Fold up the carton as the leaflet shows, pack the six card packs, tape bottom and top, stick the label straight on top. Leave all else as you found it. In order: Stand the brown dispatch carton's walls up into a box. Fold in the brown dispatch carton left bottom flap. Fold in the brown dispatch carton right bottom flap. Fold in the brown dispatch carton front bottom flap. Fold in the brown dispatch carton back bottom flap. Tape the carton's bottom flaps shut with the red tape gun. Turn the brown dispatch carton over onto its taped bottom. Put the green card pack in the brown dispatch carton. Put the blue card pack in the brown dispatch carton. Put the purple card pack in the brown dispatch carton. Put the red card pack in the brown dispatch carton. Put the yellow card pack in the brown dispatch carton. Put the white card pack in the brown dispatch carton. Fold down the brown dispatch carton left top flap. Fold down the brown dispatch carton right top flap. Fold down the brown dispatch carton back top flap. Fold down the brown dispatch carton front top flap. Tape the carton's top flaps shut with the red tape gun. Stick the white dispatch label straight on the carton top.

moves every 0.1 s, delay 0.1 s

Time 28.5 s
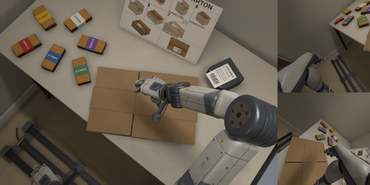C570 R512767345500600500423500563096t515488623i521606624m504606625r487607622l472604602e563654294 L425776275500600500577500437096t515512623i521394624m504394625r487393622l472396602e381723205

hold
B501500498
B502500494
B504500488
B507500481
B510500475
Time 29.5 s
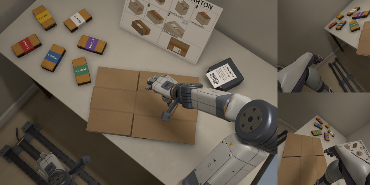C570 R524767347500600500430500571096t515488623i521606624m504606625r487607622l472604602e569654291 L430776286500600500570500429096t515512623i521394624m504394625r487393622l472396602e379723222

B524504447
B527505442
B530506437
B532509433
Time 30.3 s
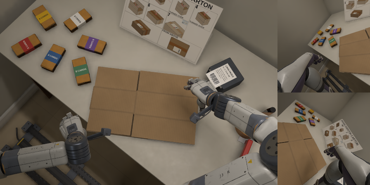C570 R557767342500600500460500592096t515488623i521606624m504606625r487607622l472604602e580654273 L448776319500600500540500408096t515512623i521394624m504394625r487393622l472396602e377723277

B539524418
B540527416
B540530414
B537532414
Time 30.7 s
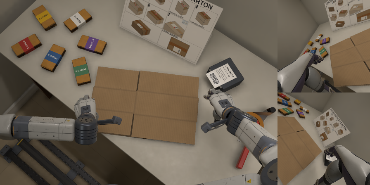C570 R571767330500600500484500599096t515488623i521606624m504606625r487607622l472604602e576654258 L460776335500600500517500401096t515512623i521394624m504394625r487393622l472396602e381723312

B535535413
B533538414
B531540414
B527541415
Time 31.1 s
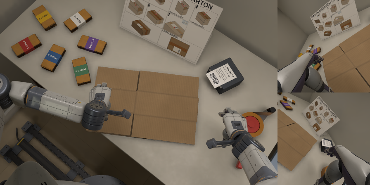C570 R579767312500600500509500600096t515488623i521606624m504606625r487607622l472604602e565654241 L473776345500600500491500400096t515512623i521394624m504394625r487393622l472396602e390723342

B524541416
B521540419
B517539421
B513538424
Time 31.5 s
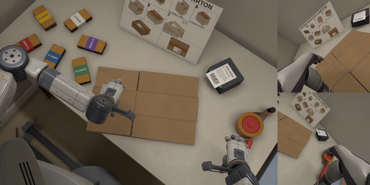C570 R578767289500600500534500594096t515488623i521606624m504606625r487607622l472604602e547654223 L483776347500600500466500406096t515512623i521394624m504394625r487393622l472396602e402723365

B510536427
B508534430
B505531434
B503529439
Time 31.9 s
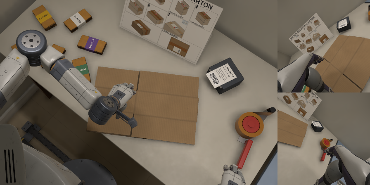C570 R570767265500600500554500584096t515488623i521606624m504606625r487607622l472604602e525654208 L490776342500600500446500416096t515512623i521394624m504394625r487393622l472396602e416723378

B502526443
B501523448
B500519454
B499517460
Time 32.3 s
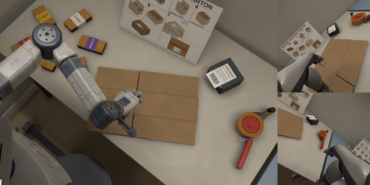C570 R560767245500600500567500574096t515488623i521606624m504606625r487607622l472604602e506654197 L495776335500600500433500426096t515512623i521394624m504394625r487393622l472396602e427723383

B498514465
B498511470
B499509476
B499507483
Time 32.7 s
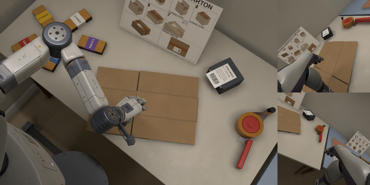C570 R552767232500600500575500566096t515488623i521606624m504606625r487607622l472604602e493654190 L496776329500600500425500434096t515512623i521394624m504394625r487393622l472396602e435723384

B499504489
hold
hold
hold
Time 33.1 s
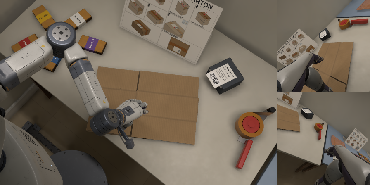C570 R549767228500600500577500563096t515488623i521606624m504606625r487607622l472604602e488654188 L497776327500600500423500437096t515512623i521394624m504394625r487393622l472396602e438723384

hold
R501500501500498499500
R502501501499495497500
R504502501499492496500
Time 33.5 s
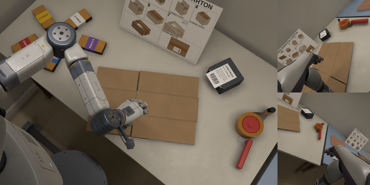C570 R549767228500600500577500564096t515488623i521606624m504606625r487607622l472604602e489654188 L497776327500600500423500437096t515512623i521394624m504394625r487393622l472396602e437723384

R506502501498489494500
R507503502498486492500
R508504503497482489500
R510505504496478486500
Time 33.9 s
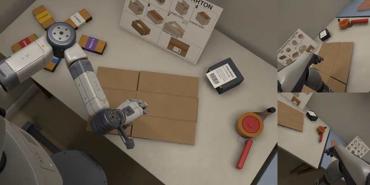C570 R551768229509600498566496575096t515488623i521606624m504606625r487607622l472604602e489657185 L497776327500600500423500437096t515512623i521394624m504394625r487393622l472396602e437723384

R512506506495476484500
R513507508495473482500
R515508510494471480500
R516509513493468477500
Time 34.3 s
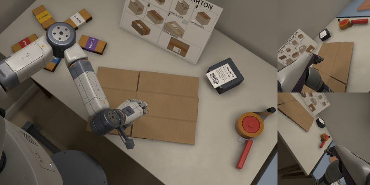C570 R557770231532595498534491594096t515488623i521606624m504606625r487607622l472604602e490666178 L497776327500600500423500437096t515512623i521394624m504394625r487393622l472396602e437723384

R516509516493467474500
R516509520492465470500
R517509524491463467500
R516509528491462465500
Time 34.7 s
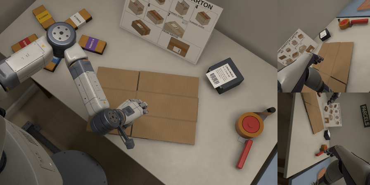C570 R565773238563577511484499599096t515488623i521606624m504606625r487607622l472604602e493680172 L497776327500600500423500437096t515512623i521394624m504394625r487393622l472396602e437723384

R515509534491461463500
R512508539491461460500
R510507544491460458500
R506506548491460456500
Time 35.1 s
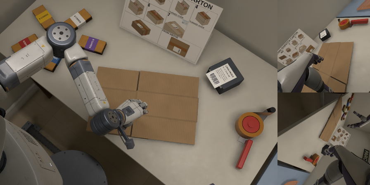C570 R573776253580541544442534574096t515488623i521606624m504606625r487607622l472604602e499698172 L497776327500600500423500437096t515512623i521394624m504394625r487393622l472396602e437723384

R503506552491459454500
R499505555491458452500e521539521
R497505556491458452500e522533527
R494503559491456449500
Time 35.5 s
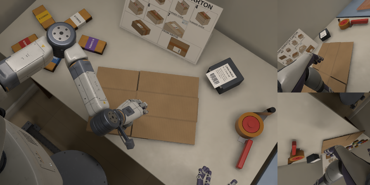C570 R574777275555504583448580530096t515488623i521606624m504606625r487607622l472604602e507715178 L497776327500600500423500437096t515512623i521394624m504394625r487393622l472396602e437723384

R490506559492457449500
R489506555492459451500e521522538
R489505552492460452500e521516541
R491504550492460453500e520511543
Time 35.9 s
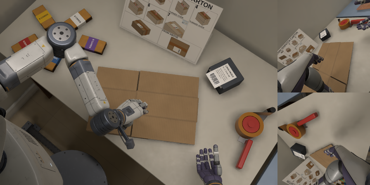C570 R568779300494499600509600502096t515488623i521606624m504606625r487607622l472604602e517727193 L497776327500600500423500437096t515512623i521394624m504394625r487393622l472396602e437723384

R492505547491460454500
R495503544491461455500
R498501541491463456500
R500500537490465458500
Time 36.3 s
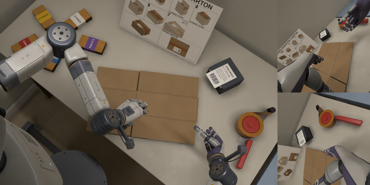C570 R564782320448533579567573513096t515488623i521606624m504606625r487607622l472604602e525731211 L497776327500600500423500437096t515512623i521394624m504394625r487393622l472396602e437723384

R503497533489467461500
R506494530489469463500
R509492527489472466500
R510490524490475469500
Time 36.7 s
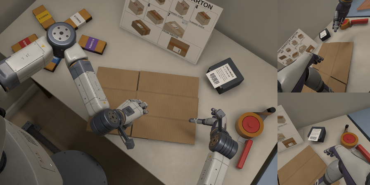C570 R566782333449574543584533544096t515488623i521606624m504606625r487607622l472604602e530729228 L497776327500600500423500437096t515512623i521394624m504394625r487393622l472396602e437723384

R510487521490478471500e503490529
R510487519490480474500e501492526
R510486517491483478500e500492523
R509487514492486482500e499494519
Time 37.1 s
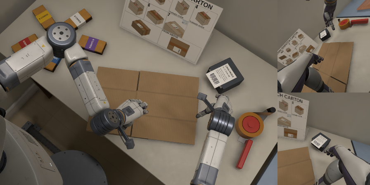C570 R571778341475596515573508568096t515488623i521606624m504606625r487607622l472604602e532725241 L497776327500600500423500437096t515512623i521394624m504394625r487393622l472396602e437723384

R507488511493489485500
R506491508495492488500
R504494505497495492500
R502496503498497495500
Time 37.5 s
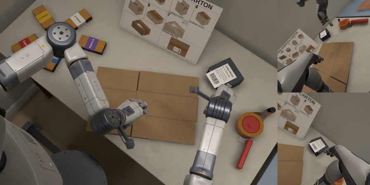C570 R575774345496600502561501579096t515488623i521606624m504606625r487607622l472604602e532722248 L497776327500600500423500437096t515512623i521394624m504394625r487393622l472396602e437723384

hold
hold
hold
hold
hold
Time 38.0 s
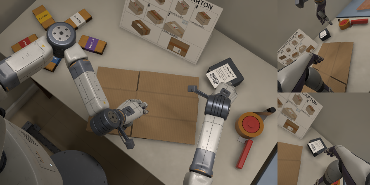C570 R576773346500600500559500581096t515488623i521606624m504606625r487607622l472604602e532721249 L497776327500600500423500437096t515512623i521394624m504394625r487393622l472396602e437723384

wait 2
R500503499t500506501i500494501m500493500r500493500l500495503 L487501509500496500500t500494501i500506501m500507500r500507500l500505503
R500505499t500512501i500488501m500488500r500488500l500491505 L473503518500491500500t500489501i500512501m500512500r500512500l500509505
R499506500t500513501i500486501m500488500r500488500l500491504 L466504523500489500500t500487501i500514501m500512500r500512500l500509504
R499505502t500512500i500489500m500488500r500488500l501490504 L467504522500489500500t500487500i500512500m500512500r500512500l501510504e480501516
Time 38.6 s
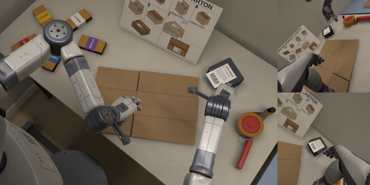C570 R576774345500600500559500581085t515497624i521596626m504597625r488597622l472598606e532722249 L490777332500600500428500430085t515504624i521404626m504403625r488403622l472402606e434724387

R500506501t500512500i500489500m500488500r500488500l501492503 L467504521500490500500t500488500i500511500m500512500r500512500l501508503e482491515
R501506499t500503500i500499500m500499500r500494500 L468504521500490501500t500497500i500501500m500501500r500506500e483480516
R501506499t500514500i500493500m500497500r500494500l500494501 L468504522500489501500t500486500i500507500m500504500r500506500l500506501e483478515
R500506500t500503500i500498500r500497500 L467503522500489501500t500497500i500502500m500501500e482479514
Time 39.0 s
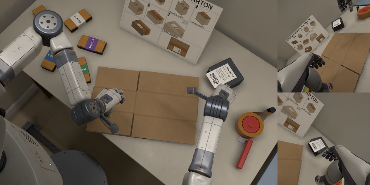C570 R576776346500600500559500581065t515508624i521586626m504588625r488586622l473588609e531723249 L477779341500600500439500420065t515492624i521414626m504412625r488414622l473412609e426722395

R499506500t501515499i500492500m500494500 L466504522500489501500t501485499i500508500m500506500e480483514
R500506500t500498500i500499500 L468504522500490500500t500502500i500501500e480485511
R501506500 L468504521500490500500e479484511
R500506500 L468503521500489501500e475492512
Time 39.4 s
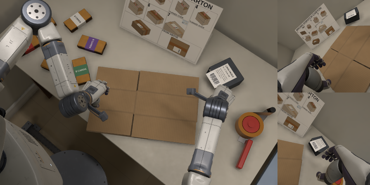C570 R576779346500600500559500581050t515517624i521581626m504583625r488583622l473585610e531724249 L463780351501600500453500412050t516483624i521420626m504418625r488418622l473415610e417714401

R500505500 L468503522500489501500e471498512
R500506500500500501500 L467504522500490501500
R500506500 L467504522501490500500t500501500
R500505500 L469504520501490500500
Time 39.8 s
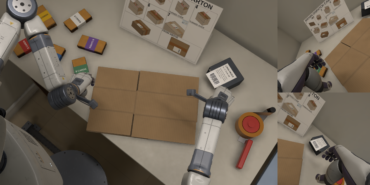C570 R576781345499600500559500581055t515512625i521582626m504582625r488583622l473585610e531725250 L450782360500600499467500406054t515488625i521419626m504418625r488418622l473415610e405712406

R500503500 L480502512500493501500
R500501500 L493501504
hold
hold
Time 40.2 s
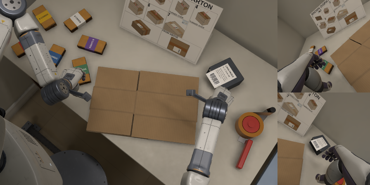C570 R576782346499600500559500581055t515512625i521582626m504582625r488583622l473585610e531726250 L443783365500600500474500403055t515488625i521419626m504418625r488418622l473415610e396713409

hold
hold
hold
hold
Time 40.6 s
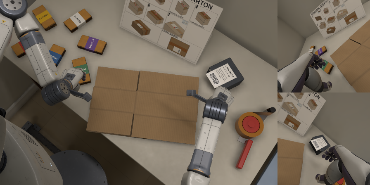C570 R576783346499600500559500581055t515512625i521582626m504582625r488583622l473585610e531726250 L443783365500600500474500403055t515488625i521419626m504418625r488418622l473415610e396713409

R500500500
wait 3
R500503500 L500503500
R500510500e500510500 L500510500e501507500
R500518500e500518500 L500517500e501515500
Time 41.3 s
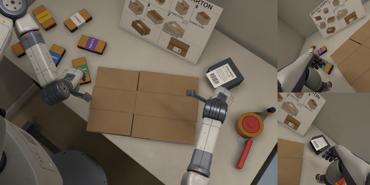C570 R576783346499600500559500581055t515512625i521582626m504582625r488583622l473585610e531726250 L443783365500600500474500403055t515488625i521419626m504418625r488418622l473415610e396713409

R500523501e500523500 L501523500e500522500
R500526501e499525500 L501527500e500526500
R500527500e499525500 L500527500e500525500
R500523500e500522500 L500523500e500522500
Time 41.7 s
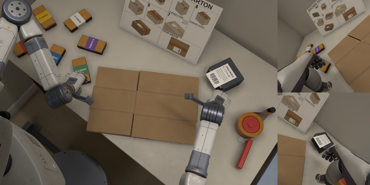C570 R576794346499600500559501581055t515512625i521582626m504582625r488583622l473585610e531735250 L443794365499600500474500403055t515488625i521419626m504418625r488418622l473415610e397722409

R500522500e500521500 L500522500e500522500
R500521500e500521500 L500521500e499521500
R500520500e500520500 L500520500e499520500
R500518500e500519500 L500519500e500519500
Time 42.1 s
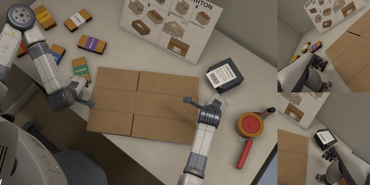C570 R576803346499600500559500581055t515512625i521582626m504582625r488583622l473585610e531744250 L443803365500600500474500403055t515488625i521419626m504418625r488418622l473415610e397731409

R500518500e500519500 L500518500e500518500
R500519500e500519500 L500518500e500518500
R500519500e500519500 L500519500e500519500
R500519500e500518500 L500519500e499519500
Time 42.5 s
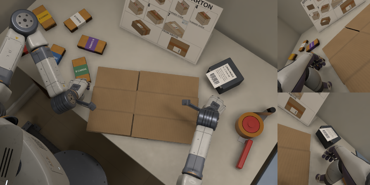C570 R576811346499600500559500581055t515512625i521582626m504582625r488583622l473585610e531752250 L443811365500600500474500403055t515488625i521419626m504418625r488418622l473415610e397739409

R500515500e501516500 L500515500e499516500
R500509500e501513499 L500509500e499511501
hold
hold
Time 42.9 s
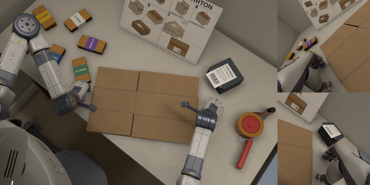C570 R576816346499600500559500581055t515512625i521582626m504582625r488583622l473585610e531759250 L443816365500600500474500403055t515488625i521419626m504418625r488418622l473415610e396746409

hold
hold
hold
Le498506500
Le494512501
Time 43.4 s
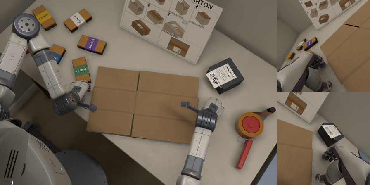C570 R576816346499600500559500581055t515512625i521582626m504582625r488583622l473585610e531759250 L443816365500600500474500403055t515488625i521419626m504418625r488418622l473415610e396746409

Le492518500
hold
Le496509500
hold
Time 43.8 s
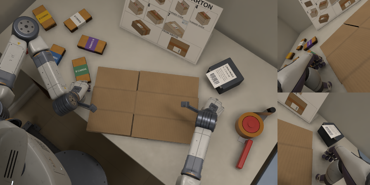C570 R576816346499600500559500581055t515512625i521582626m504582625r488583622l473585610e531760250 L443816365499600500474500403055t515488625i521419626m504418625r488418622l473415610e394752409

hold
hold
R500502500 L500502500
R500504500 L500504500
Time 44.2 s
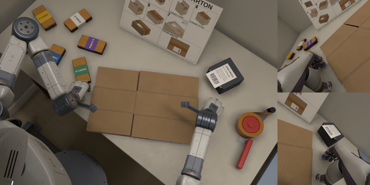C570 R576816346499600500559500581055t515512625i521582626m504582625r488583622l473585610e531759250 L443816365500600500474500403055t515488625i521419626m504418625r488418622l473415610e393753409

R500506500 L499505500
R500506501500500499500 L499505500500500499500
R500506501 L500506500
R500506501 L500506500
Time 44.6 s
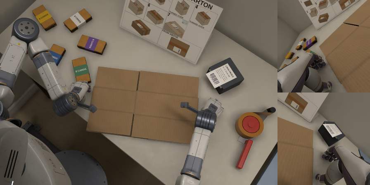C570 R576818346500600500559500581055t515512625i521582626m504582625r488583622l473585610e531760250 L443818365500600500474500403055t515488625i521419626m504418625r488418622l473415610e393754409

R500506500 L500506501
R500506500 L500506501
R500500500 L500500500i500499500
Rt500499500
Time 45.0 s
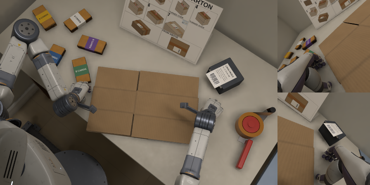C570 R576820346500600500559500581054t515513625i521582626m504582625r488583622l473585610e530761251 L443820365501600500474500403054t515488625i521419626m504418625r488418622l473415610e393755409

hold
hold
hold
hold
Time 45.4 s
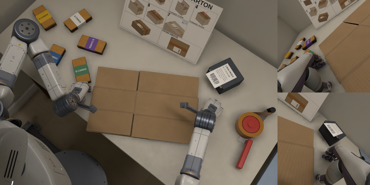C570 R576820346500600500559500581055t515512625i521582626m504582625r488583622l473585610e530761250 L443820365500600500474500403055t515488625i521418626m504418625r488418622l473415610e393755409

R495500500 L503500500
R491499499 L508501497
R498499489 L514501488e526500494
R509500478 L518501480500501501500e540494491
R514501472500501501500 L521501485500503501500e533493491
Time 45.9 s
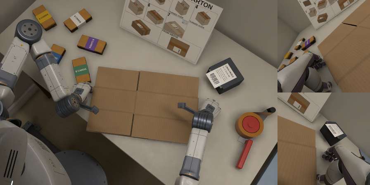C570 R574819345500600500559500581055t515512625i521582626m504582625r488583622l473585610e531761248 L445820363500600500475500403055t515488625i521418626m504418625r488418622l473415610e398755408

R513501473500502501500 L522501497500504500500e516494495
R508500477500503500500 L521501515500506500500e496490503
R504500481500504500500 L521501529500509500500i501501500e482487507
R501501484500504500500t503499500 L521501536500509499500i502500500e476486508
